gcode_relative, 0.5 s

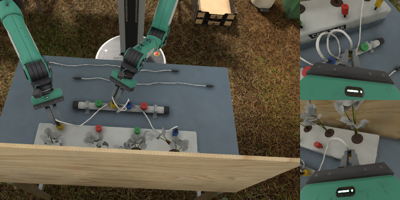R 854 -243 149, 65 31 -70, 42 -91 -1, 10. L 710 -30 89, 59 -37 -71, -54 -84 -1, 11. Base. Camera 1253 77 1122, -47 5 -88, -3 100 7

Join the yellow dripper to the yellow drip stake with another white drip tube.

T1 G91 G1 X0.6 Y0.9 Z-20.8 A-1.0 B1.4 C-0.1 S0.3
T2 G91 G1 X0.3 Y-0.3 Z-20.2 A1.1 B1.8 C-0.3 S0.0
